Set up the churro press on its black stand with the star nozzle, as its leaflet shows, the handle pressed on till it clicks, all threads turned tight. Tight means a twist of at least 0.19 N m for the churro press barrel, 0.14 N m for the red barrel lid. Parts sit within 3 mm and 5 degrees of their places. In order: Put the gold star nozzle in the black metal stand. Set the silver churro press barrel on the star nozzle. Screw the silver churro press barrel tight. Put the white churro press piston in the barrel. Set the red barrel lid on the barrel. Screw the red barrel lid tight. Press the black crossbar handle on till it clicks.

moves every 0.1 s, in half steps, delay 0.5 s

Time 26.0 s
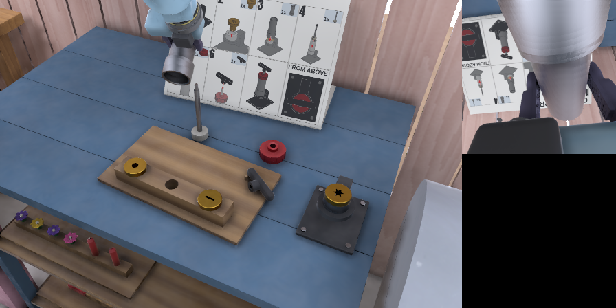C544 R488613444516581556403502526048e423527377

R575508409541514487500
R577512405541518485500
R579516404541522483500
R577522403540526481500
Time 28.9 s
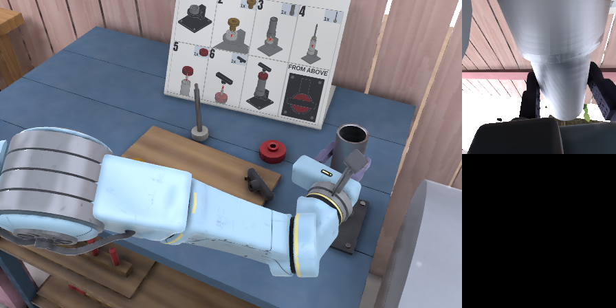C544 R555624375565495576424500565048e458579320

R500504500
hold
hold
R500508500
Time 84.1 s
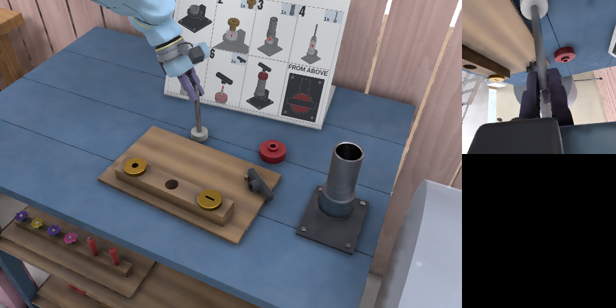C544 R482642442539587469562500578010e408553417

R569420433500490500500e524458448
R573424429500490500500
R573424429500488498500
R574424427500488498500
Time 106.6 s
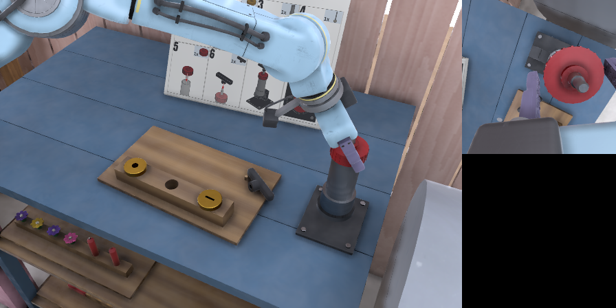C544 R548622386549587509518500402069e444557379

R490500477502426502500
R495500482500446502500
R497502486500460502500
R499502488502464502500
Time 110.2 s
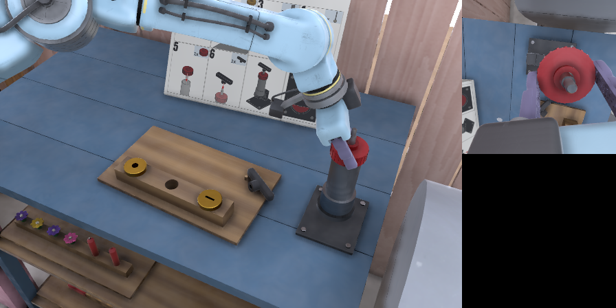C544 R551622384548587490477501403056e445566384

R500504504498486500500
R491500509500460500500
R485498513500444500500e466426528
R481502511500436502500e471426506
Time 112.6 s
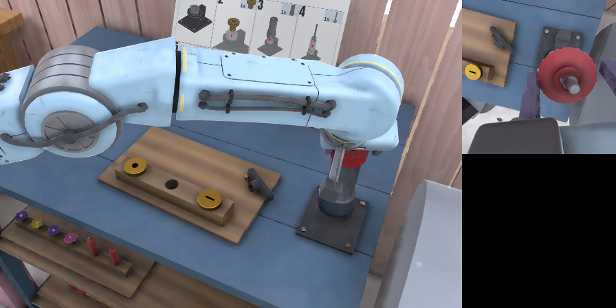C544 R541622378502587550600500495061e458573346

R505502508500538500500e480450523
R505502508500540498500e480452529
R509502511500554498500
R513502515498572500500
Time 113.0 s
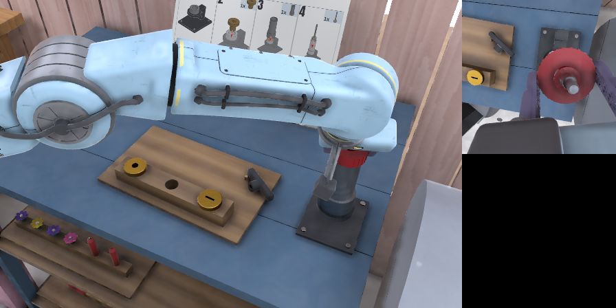C544 R541622379508587549598500483057e457570347

R517502515498582500500
R517502511498580498500
R517502509498578498500
R520502507498578498500
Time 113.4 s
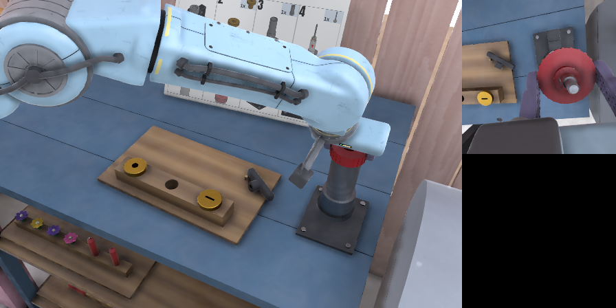C544 R542622381523587545589500454057e453558350

R520502503498576498500
R520502501498576498500
R518500499498570498500
R514500499498554498500
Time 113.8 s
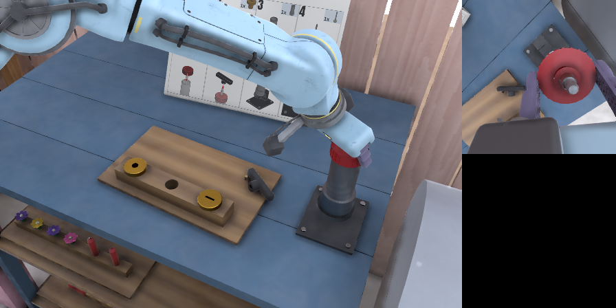C544 R546622384543587524548501412057e447551364

R512500499498542498500
R512500499498538500500
R512498499498538500500
R510498499498536498500
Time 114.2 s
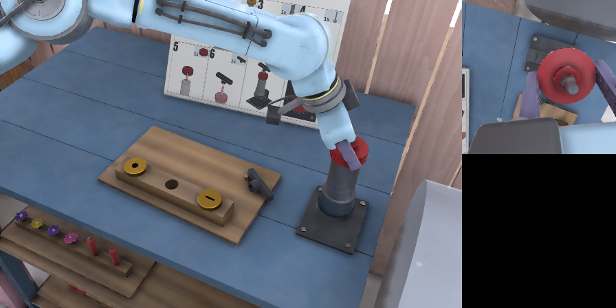C544 R550622384549587497493501400057e445559381

R508498503498518498513
R501498508498488500500
R495500514498462500500
R487502511498446500500
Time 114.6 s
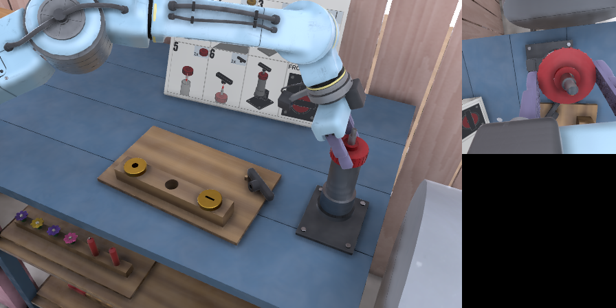C544 R552622383545587481461501408057e447571384

R483500509500436500500e471426508
R481500507500434502500e481430483
R478500504500430502500
R476500498500424500500
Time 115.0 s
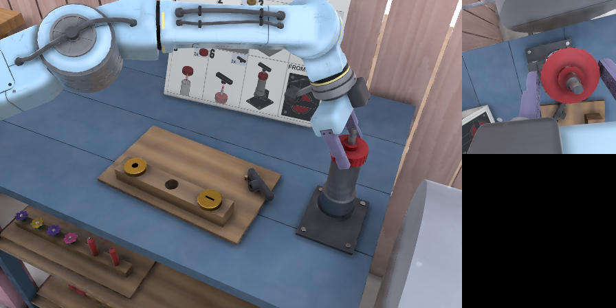C544 R553622384545587479457500410069e450577382

R476500494500422500500
R478500492500424500500
R481498489502422502500
R481498483502418502500
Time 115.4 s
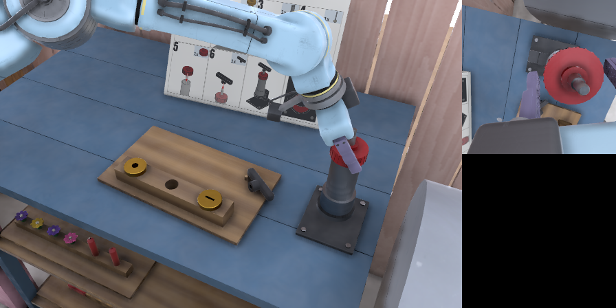C544 R549622386549587504510500400070e444559380

R484500479500416502500
R488500479500426502500
R495502482502444502500
R499502486502458500500
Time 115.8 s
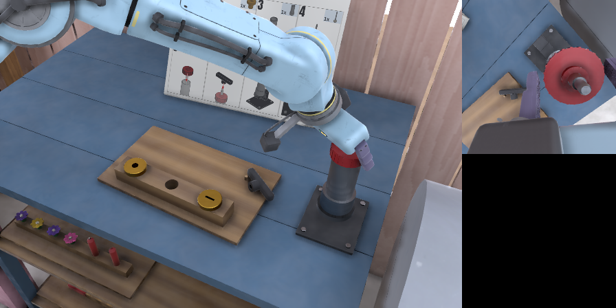C544 R544622385539587531563500422070e447551362

R499502488500464500500
R501500488500464502500
R503502490500466502460
R503504492500478502460
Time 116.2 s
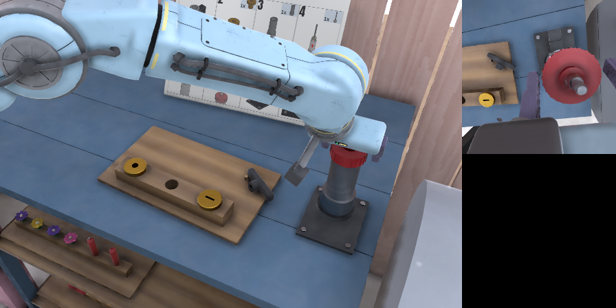C544 R541622381517587547594500465070e453559349

R504504496500492500460
R506504500500510500490
R506504506500528500490
R505504508500536498490
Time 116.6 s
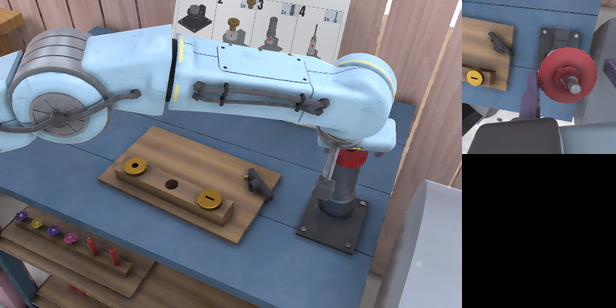C544 R541622379505587550599500489070e457568347

R505504508500538498500
R505504508498538500500e480450523
R508504507498538500500e482460531
R509504511498550498500e477456536
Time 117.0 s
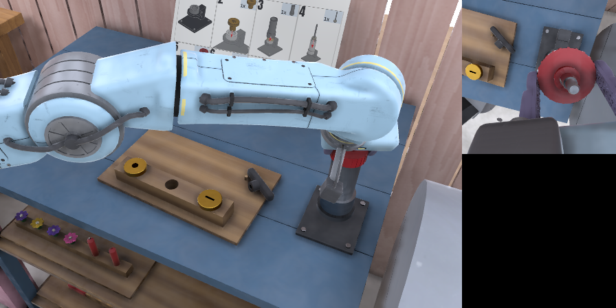C544 R541622379506587550599500487057e458571347

R513504513498568498500e470454552
R515504515498580498500
R517504513498582498500
R519504509498578500500
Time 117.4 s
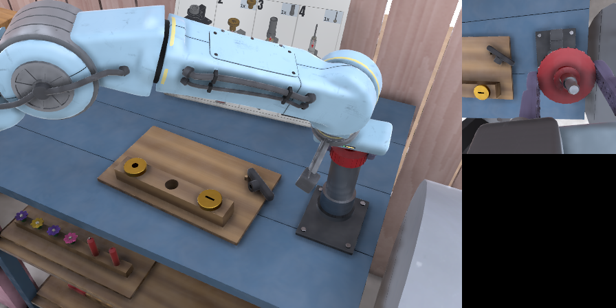C544 R542622381519587546592500461057e453559350

R520504507498578500500
R520504503498576498500
R522502502498578498500
R520502499498574498500
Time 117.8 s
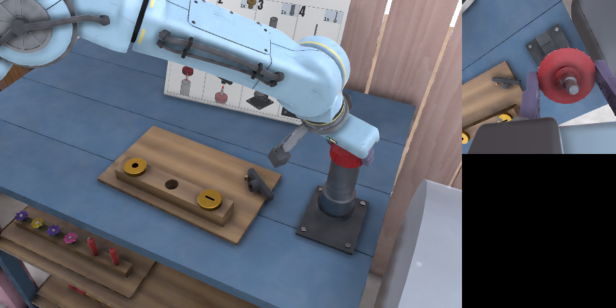C544 R545622383541587529557501418057e447552363

R516502499498558498500
R512500499498544498500
R512500499498538500500
R512500499498538500500
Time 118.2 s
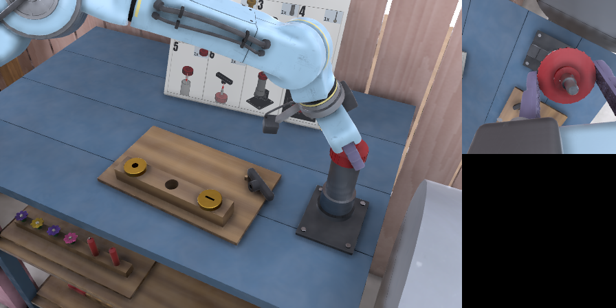C544 R549622384549587502503501400057e445559380

R512500499496536498500
R508500501496524498513
R504500506498496500500
R497500512498466500500
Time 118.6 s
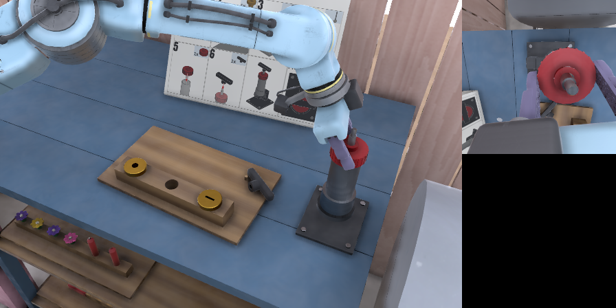C544 R551622384547587485469501405057e446568385

R487500511498446500500
R481498511500438500500
R481500509500436502500e481430489
R480500505500430502500
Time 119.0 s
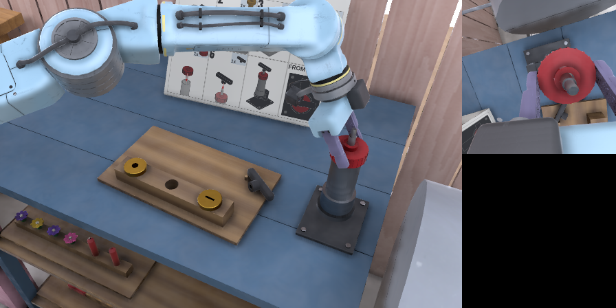C544 R553622384544587476452500412064e450578382

R478502500500428500500
R478500494500426500500
R478498492500424500500
R481498491500424502500
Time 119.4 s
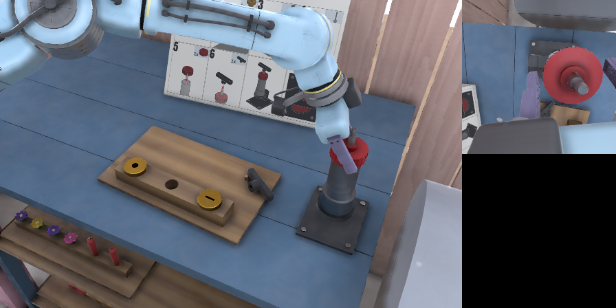C544 R550622385550587494488500401070e445566385

R481498487500420502500
R483500483502416502500
R486500479502422502500
R491502479500440500500
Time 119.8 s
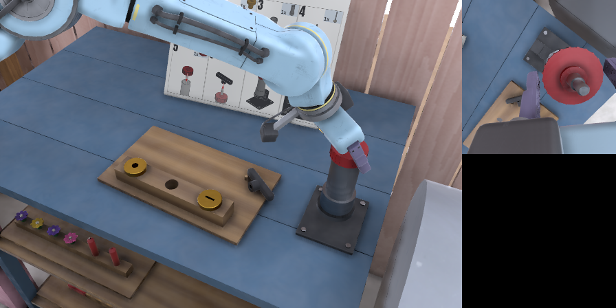C544 R546623385546587520541500409070e445553373

R497502486500456500500
R501500488502462502500
R501502488502464502500
R501502486500464502500
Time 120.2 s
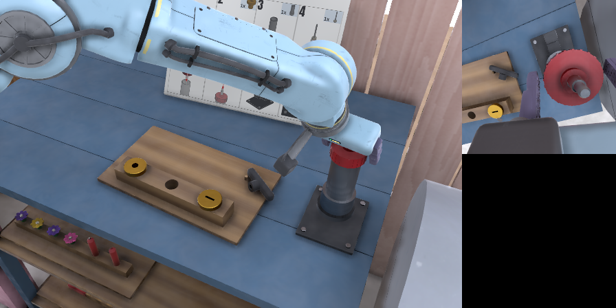C544 R541622382523587544589500454070e452556352

R501500490500472500460
R504502496500488500460
R504502498500498500460
R504502498500500500460
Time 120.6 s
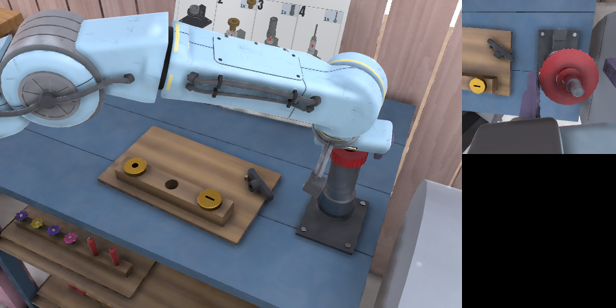C544 R541622379508587549599500483070e456567347

R504502498500502500490
R504502498500502500490
R504502500500502500490
hold
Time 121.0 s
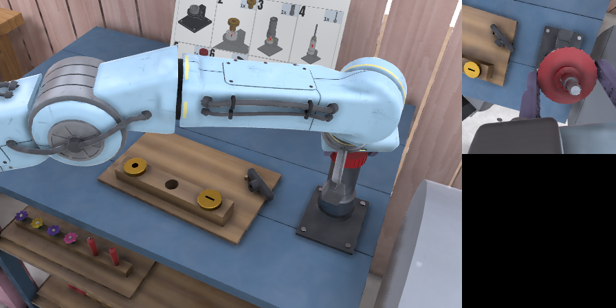C544 R541622378502587550600500497057e459577346

hold
hold
R506502502500516500500
R506502506500530500500
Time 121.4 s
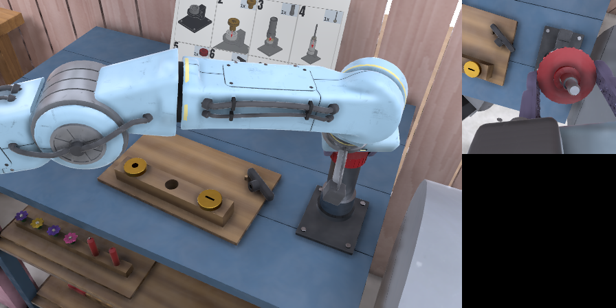C544 R541622378501587550600500497057e459578346

R505502508498536500500
R507502509498538500500e478444522
R507502509500538500500e478454526
R508502507500538498500
R509502511498552498500
R513502515498572498500
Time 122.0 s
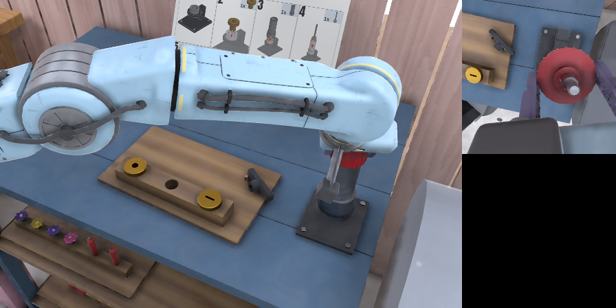C544 R541622379507587550599500486056e457570347

R517502515498582498500
R519502513498580498500
R519502509498578498500
R520502507498578498500
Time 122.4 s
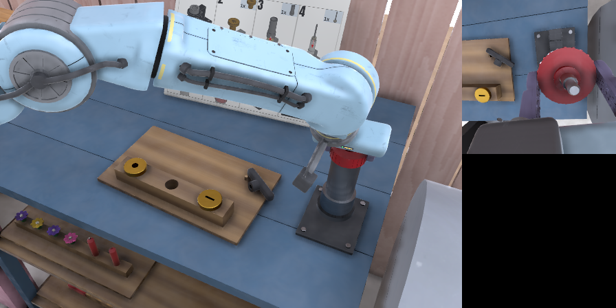C544 R542622381522587545590501456057e452557353

R522502504498576498500
R522500502498578498500
R520500499498572498500
R516500499498554498500
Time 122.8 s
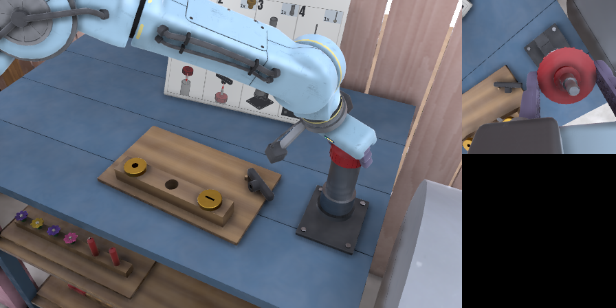C544 R545622383541587528556501417057e447552364

R514500499496542498500
R512498499496538498500
R512498499498536498500
R512498499498536498500
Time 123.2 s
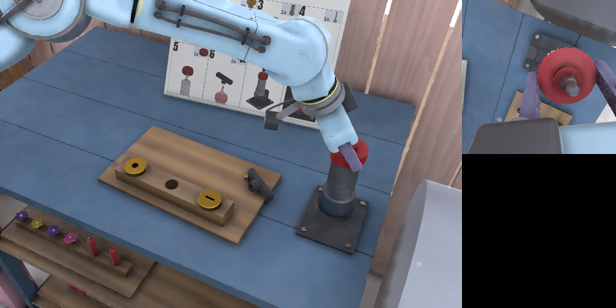C544 R549623384549587501501501400057e445560381

R510498501498524498513
R504498506498496498500
R499498512498468498500
R489498509498448500500
